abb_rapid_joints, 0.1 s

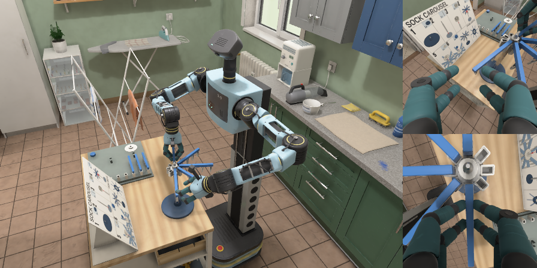R joints 74 4 -73 93 72 -100 106, 405 88 273, 5 11 -99, 93 -37 1, 5, tips 19 -11 130, 19 10 130, -19 11 130, -19 -11 130. L joints 51 93 -54 97 137 -62 21, 477 369 330, 38 -67 -64, -87 -49 0, 34, tips 18 25 131, 19 -25 131, -19 -25 131, -19 25 131. Torso joints 854. Base. Camera 792 1107 1155, -38 -73 -57, -88 47 -1
T_ROB_R: MoveAbsJ [73.8,3.9,-72.6,93.4,71.8,-99.9,105.8], vmax, fine, tool0;
T_ROB_R: g_MoveTo 5.3;
T_ROB_R: Set_thumb [18.6,-11.1,129.8];
T_ROB_R: Set_index [18.6,10.4,130.2];
T_ROB_R: Set_middle [-18.6,10.9,130.0];
T_ROB_R: Set_ring [-18.6,-10.8,130.1];
T_ROB_L: MoveAbsJ [51.4,93.2,-54.5,97.4,137.2,-62.2,21.1], vmax, fine, tool0;
T_ROB_L: g_MoveTo 34.2;
T_ROB_L: Set_thumb [18.3,25.3,130.6];
T_ROB_L: Set_index [18.6,-25.1,131.2];
T_ROB_L: Set_middle [-18.6,-24.7,131.1];
T_ROB_L: Set_ring [-18.6,24.8,130.8];
Set_torso [853.7];
Set_base [0.0,0.0,0.0];

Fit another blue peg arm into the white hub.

T_ROB_R: MoveAbsJ [73.0,2.2,-72.6,95.2,69.8,-101.5,120.0], vmax, fine, tool0;
T_ROB_R: g_MoveTo 0.0;
T_ROB_R: Set_thumb [18.6,9.0,119.7];
T_ROB_R: Set_index [18.6,-20.5,110.2];
T_ROB_R: Set_middle [-18.6,-19.6,110.5];
T_ROB_R: Set_ring [-18.6,19.5,111.7];
T_ROB_L: g_MoveTo 34.4;
T_ROB_L: Set_index [18.6,-25.3,131.5];
T_ROB_L: Set_middle [-18.6,-24.2,131.0];
T_ROB_L: Set_ring [-18.6,25.0,130.8];
Set_base [0.1,0.1,0.0];
